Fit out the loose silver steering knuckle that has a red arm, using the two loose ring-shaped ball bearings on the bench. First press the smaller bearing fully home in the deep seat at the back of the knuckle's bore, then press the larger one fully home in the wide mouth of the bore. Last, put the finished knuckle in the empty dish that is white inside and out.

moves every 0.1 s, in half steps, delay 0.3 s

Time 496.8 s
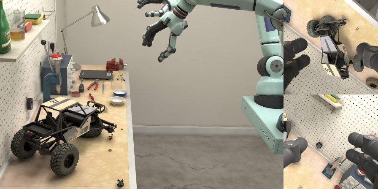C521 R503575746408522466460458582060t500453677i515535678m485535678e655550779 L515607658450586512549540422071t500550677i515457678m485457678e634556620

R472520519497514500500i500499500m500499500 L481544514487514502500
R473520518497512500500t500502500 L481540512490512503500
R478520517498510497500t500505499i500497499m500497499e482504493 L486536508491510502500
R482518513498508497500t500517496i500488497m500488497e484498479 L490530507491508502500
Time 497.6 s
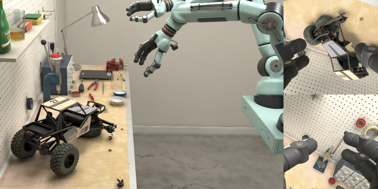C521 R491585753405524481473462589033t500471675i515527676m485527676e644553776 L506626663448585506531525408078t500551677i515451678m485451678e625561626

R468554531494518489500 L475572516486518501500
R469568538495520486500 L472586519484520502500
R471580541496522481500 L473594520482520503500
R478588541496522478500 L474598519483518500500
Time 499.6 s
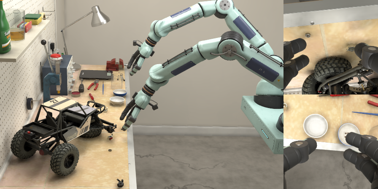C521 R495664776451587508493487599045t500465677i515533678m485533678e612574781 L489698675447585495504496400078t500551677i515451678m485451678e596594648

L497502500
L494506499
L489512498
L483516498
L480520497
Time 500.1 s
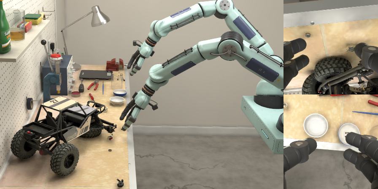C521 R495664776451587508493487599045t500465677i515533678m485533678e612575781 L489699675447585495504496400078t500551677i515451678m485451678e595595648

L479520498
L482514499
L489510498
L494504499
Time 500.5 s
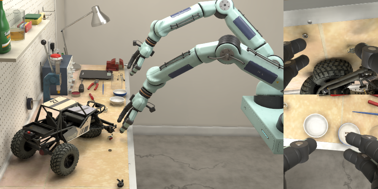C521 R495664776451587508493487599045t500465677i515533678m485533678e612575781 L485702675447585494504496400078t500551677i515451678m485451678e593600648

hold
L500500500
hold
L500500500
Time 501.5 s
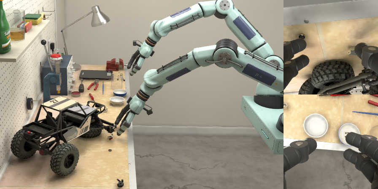C521 R495664776451587508493487599045t500465677i515533678m485533678e612575781 L484704674447585495504496400078t500551677i515451678m485451678e592602648

L502502499
hold
L500504500
L500504500
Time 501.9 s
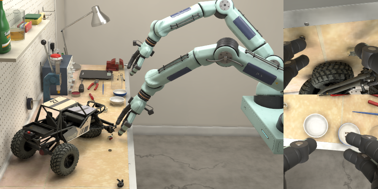C521 R495664776451587508493487599045t500465677i515533678m485533678e612575781 L485704674447585495504496400078t500551677i515451678m485451678e592601648

L502504499
L502506499
L500500500i500499501
hold
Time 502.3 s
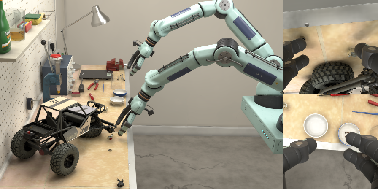C521 R495664776451587508493487599045t500465677i515533678m485533678e612575781 L485705674447585495504496400078t500551677i515451678m485451678e592601648

hold
hold
hold
hold
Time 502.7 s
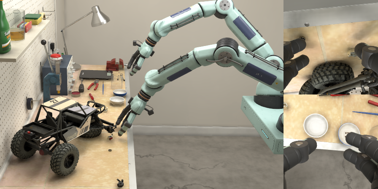C521 R495664776451587508493487599045t500465677i515533678m485533678e612575781 L485704674447585495504496400078t500551677i515450678m485451678e592601648

L500502497
hold
L500504497
L500506497
L502506493
L502506489i500501500
L504506485497500500500
L506506481
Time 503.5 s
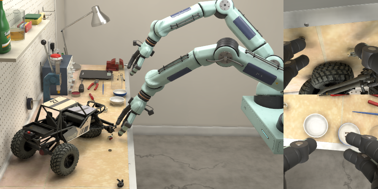C521 R495664776451587508493487599045t500465677i515533678m485533678e612575781 L485705674447585495504497400078t500551677i515450678m485451678e592601647

L507506480i500502500
L509506478
L507506482
L503504488
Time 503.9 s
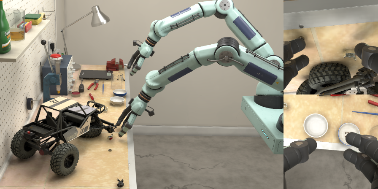C521 R495664776451587508493487599045t500465677i515533678m485533678e612575781 L485705671447585495504497400078t500551677i515450678m485451678e593599646

L502504493
hold
hold
hold
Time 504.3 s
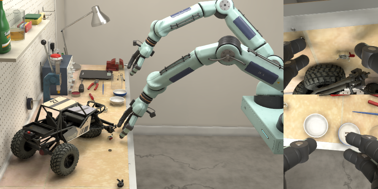C521 R495664776451587508493487599045t500465677i515533678m485533678e612575781 L487705668447585495504496400078t500551677i515451678m485451678e593598644

L501506492
L504506485
L505506474
L507504465i500501501
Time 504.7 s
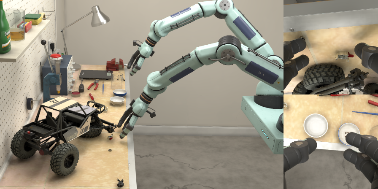C521 R495664776451587508493487599045t500465677i515533678m485533678e612575781 L487705667447585495504496400078t500551677i515450678m485451678e593598644

L507504455
L507506450
L506506448
L505506446
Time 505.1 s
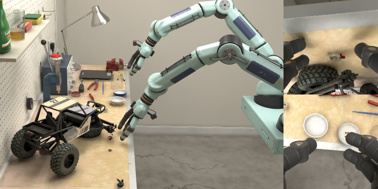C521 R495664776451587508493487599045t500465677i515533678m485533678e612575781 L488705661447585495504496400078t500551677i515450678m485451678e594596640

L504506445i500503500
L504506445
L502506446
L503506450i500503500
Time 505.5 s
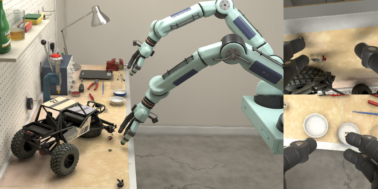C521 R495664776451587508493487599045t500465677i515533678m485533678e612575781 L489705649447585495504497400078t500551677i515449678m485451678e595594633

L503506463i500503500
L501506474i500503500
L500504487
hold
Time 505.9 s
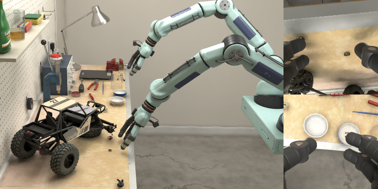C521 R495664776451587508493487599045t500465677i515533678m485533678e612575781 L489705641447585495504497400078t500551677i515451678m485451678e596593627

L500504497
Li500500501
L499504496
L500504487
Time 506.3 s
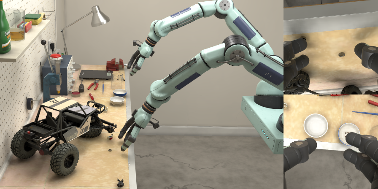C521 R495664776451587508493487599045t500465677i515533678m485533678e612575781 L489705639447585495504496400077t500551677i515452678m485451678e596593626

L500506477
L503506460i500500501
L502506446
L503506438i500501500
L504506435i500501499
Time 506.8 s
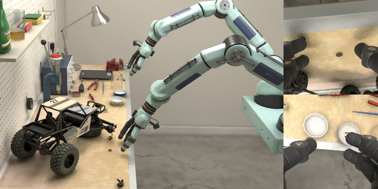C521 R495664777451587508493487599045t500465677i515533678m485533678e612575781 L489705636447585495504496400077t500551677i515451678m485451678e596593623

L503506433
L504506435i500502500
L504506435i500503500
L504506435
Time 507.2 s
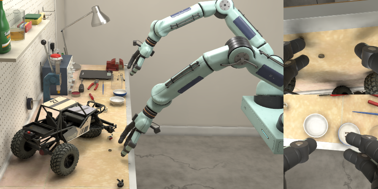C521 R495664776451587508493487599045t500465677i515533678m485533678e612575781 L490705622447585495504496400079t500551677i515449678m485451678e597593614

L504506435i500504500
L504504432
L504504435
L502504439i500504501
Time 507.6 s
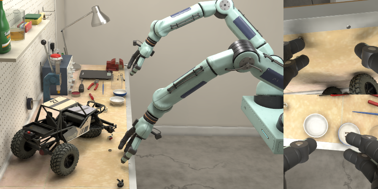C521 R495664776451587508493487599045t500465677i515533678m485533678e612575781 L491705609447585495504497400079t500551677i515449678m485451678e600594605

L503504453i500504501
L503504468
L501506482
L500506493
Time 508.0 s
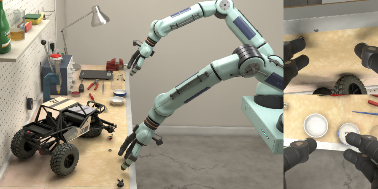C521 R495664776451587508493487599045t500465677i515533678m485533678e612575781 L491705598447585495504496400078t500551677i515450678m485451678e602596596

hold
hold
R500500483501500504500 L499504498i500499500
R499502461502500509500 L500500497
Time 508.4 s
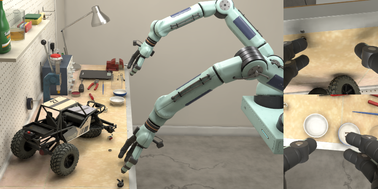C521 R495664776451587508493487599045t500465677i515533678m485533678e612575781 L491705595447585495504496400077t500551677i515453678m485451678e602597595

R499504431502500513500 L502492499i500498500
R499504408502500519500 L503480498t500498500i500501500m500502500
R500506400502500519500 L506470498500500500500t500495497i500501500m500505496
R502508402500500517500 L512466496502498499500t500491491i500501500m500509491
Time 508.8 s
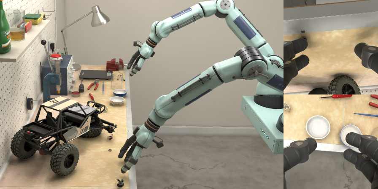C521 R494664771447584508494486599045t500465677i515533678m485533678e613572777 L492704595447585495504496400077t500551677i515453678m485451678e602596595

R498512404502500516500e494484408 L512472493503496498500t500490487m500510487
R497516405504500515500e494488398 L510478490503496498500t500490485m500510486
R498516404504500515500e496496394 L509484488505496496500t500490490m500510491
R498518407502500513500e496502394 L508484487506494495500m500510496
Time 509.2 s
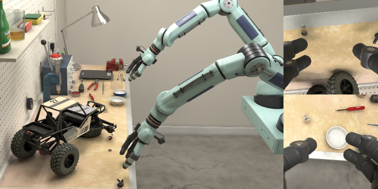C521 R494666750436576509495485599045t500465677i515533678m485533678e612568760 L493698595448585495505497400065t500544671i515453678m485459672e606592594

R498518410502502513500e495510399 L508484487506494495500m500510499
R498522410504502515500e492516409 L509488486506494495500t500498500m500510499
R498526407505502516500 L510488487506494495500t500498500m500506499
R497528402505502516500 L509486486505492494500t500497500m500505500
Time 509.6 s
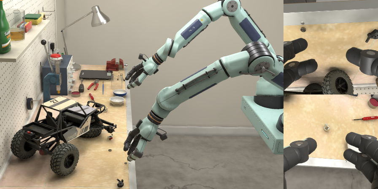C521 R493669730429569511497482598045t500465677i515533678m485533678e611568738 L495695592450587496509500400048t500532659i515453678m485471661e608591591

R498532397503502518500 L509484486506492495500t500497500m500504500
R497536395503500518500 L508484484506494495500t500497500
R498538397503500518500 L511484482506494495500t500497500
R498540397503500518500 L511484482505492494500m500501500
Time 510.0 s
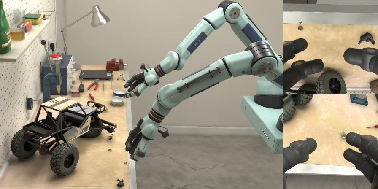C521 R492675710422561514500478598045t500465677i515533678m485533678e608574721 L497692589454589497514504401041t500530658i515453678m485479660e609590589

R498544397503500518500 L511484484505492494500t500495500
R498548400503500518500 L509486486506492495500t500495500
R499550401502500519500 L510486483506492495500t500497500
R498548404503500518500 L511486484505494494500
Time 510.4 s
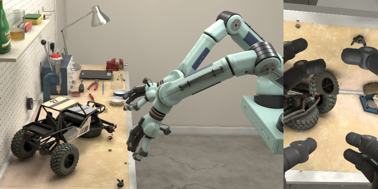C521 R491684684414548515504476597045t500465677i515533678m485533678e606587703 L500688585458591499520508402036t500526658i515453678m485482660e611590587

R498548407503500518500 L509486486505494494500
R499540426502500513500 L507488490505494496500
R500530450502498509500 L505492494503496498500
R498514474 L503494498
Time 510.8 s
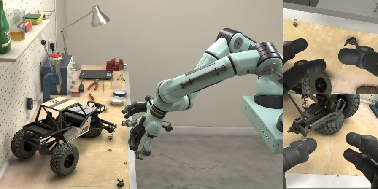C521 R490693666409538517507474596045t500465677i515533678m485533678e606606686 L502685582461592501525511404033t500523658i515453678m485482660e612590585

R500506490500498503500 Lt500503500
Lt500501499i500505500m500503499
Lt500504500i500501500m500501500
Lt500500501i500503495m500500501
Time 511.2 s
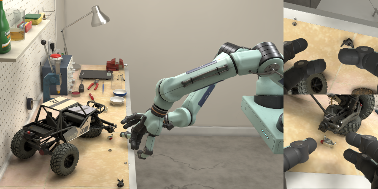C521 R489698656407533517508474596045t500465677i515533678m485533678e606614681 L503684581462593502527513405033t500523658i515453678m485482660e613590585

Lt500499501i500505490m500499501
Li500508485m500499500
Li500509487
Lt500499500i500509492
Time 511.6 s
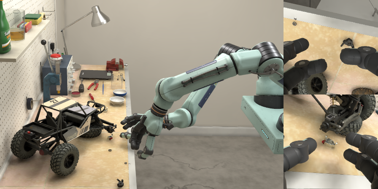C521 R490699656407532516508474596045t500465677i515533678m485533678e606614681 L503684580462593501527513405032t500525659i515458674m485483660e613590585

Lt500499500i500510496
Lt500498500i500510499
Lt500498500i500510499
Lt500497500i500505500
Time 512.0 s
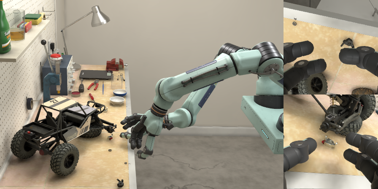C521 R490698656407532516508474596045t500465677i515533678m485533678e606613681 L503684580462593501527513405025t500523659i515469661m485482660e613590585

Li500505500
Lt500498498i500503499m500503499
Rt500498500i500501500m500501500 Lt500490494i500509496m500509496
R496502501500504500500 Lt500499500i500502500m500499500
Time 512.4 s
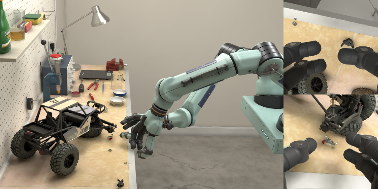C521 R490698656407532516508474596045t500465677i515533678m485533678e606613681 L503684580462593501527513405019t500521659i515478660m485482660e613590585

R488508501500506500500 Lt500502502
R476518501500510500500i500501500m500501500 Li500498502m500495502
R465528503500514500500 Lt500502501
R461530504500516500500
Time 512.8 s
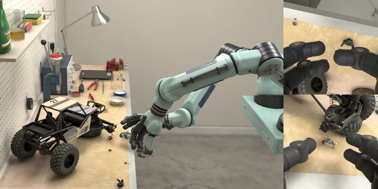C521 R489699656407532518509474596047t500464677i515534678m485534678e606615681 L503684580462593501527513405009t500516657i515483659m485486658e613590585

R462524506500512500500
R468516507500508500500
R470508507
R473504508
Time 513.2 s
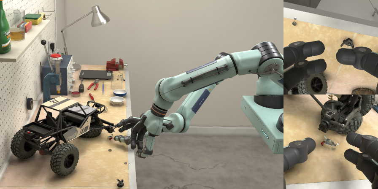C521 R481705657410533528520474594048t500464677i515535678m485535678e601630682 L503684580462593501527513405015t500520659i515482660m485482660e613590585

R476502508
R482502506
R490502503
R496500501
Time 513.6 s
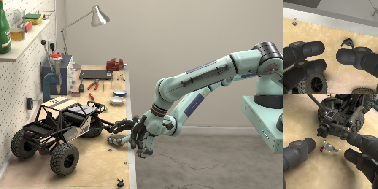C521 R475706659410533530522473594048t500464677i515535678m485535678e598638685 L503684580462593501527513405015t500520659i515482660m485482660e613590585

hold
hold
R498500501t500501500i500499500m500499500
R498502501t500502500
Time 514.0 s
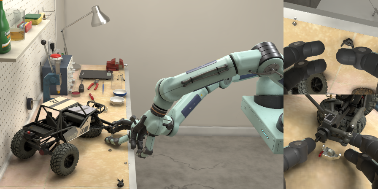C521 R473707660410533530521473594048t500464677i515535678m485535678e597639685 L503684580462593501527513405015t500520659i515482660m485482660e613590585

Rt500506499i500496499m500496499
Rt500502500i500498500m500498500
Rt500505500i500495500m500495500
Rt500506501i500493501m500493501
Rt500510500i500490500m500490500
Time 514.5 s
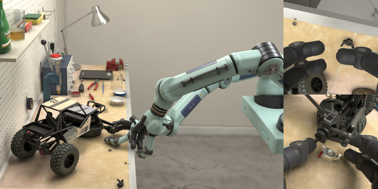C521 R473707660410533530521474594043t500467676i515533677m485533677e597640685 L503684580462593501527513405015t500520659i515482660m485482660e613590585

Rt500502500i500499500m500499500
Rt500507498i500495499m500495499
Rt500502500i500498500m500498500
Rt500504500i500496500m500496500
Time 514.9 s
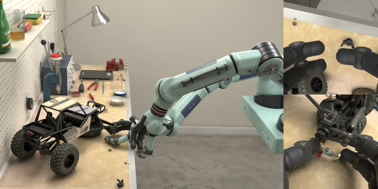C521 R473707660410533530521474594027t500475677i515525678m485525678e597639685 L503684580462593501527513405015t500520659i515482660m485482660e613590585

Ri500496501m500496501
Rt500502500i500498500m500498500
Rt500507497i500494498m500494498
Rt500500501i500499500m500499500
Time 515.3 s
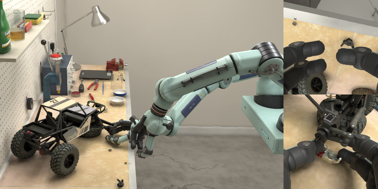C521 R473707660410533530521474594021t500478676i515522678m485522678e597639685 L503684580462593501527513405015t500520659i515482660m485482660e613590585

Rt500502499i500497499m500496499
Rt500503499i500497499m500495498
Rt500505498m500495498
Rm500495499
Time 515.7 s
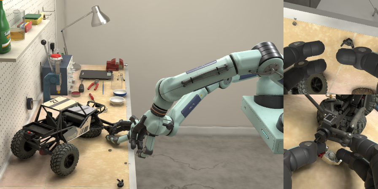C521 R473707660410533530521474594017t500480676i515519677m485521678e597639685 L503684580462593501527513405015t500520659i515482660m485482660e613590585

Ri500498500m500494499
hold
hold
hold
